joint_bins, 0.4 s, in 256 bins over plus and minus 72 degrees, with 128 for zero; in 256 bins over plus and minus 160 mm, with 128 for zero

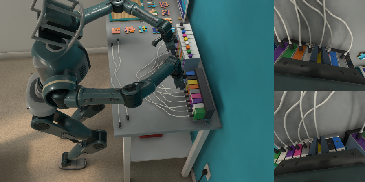R joints 102 15 -109 64 -88 68 -131, 640 -92 55, 33 0 -94, -1 100 0, 11. L joints 98 26 -102 70 85 -71 46, 640 162 54, 34 0 -94, -1 100 0, 11. Torso joints 262. Base. Camera 260 -1014 1348, 9 57 -81, 99 -11 3

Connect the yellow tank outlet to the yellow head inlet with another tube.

126 125 128 119 128 127 123 1 126 125 129 120 127 130 124 1 128 127 128 128
